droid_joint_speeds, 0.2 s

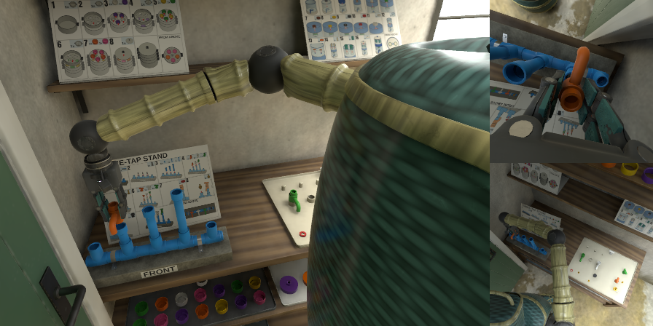R joints 100 -19 71 67 -72 -73 93, 642 435 234, 0 0 -100, 18 98 0, 33. Torso joints 774. Base. Camera -90 328 722, 81 -34 -48, -41 -91 -4

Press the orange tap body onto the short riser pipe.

[0.00, 0.00, 0.00, 0.00, 0.00, 0.00, 0.00, 1.00, 0.000, 0.000, 0.000, 0.00]
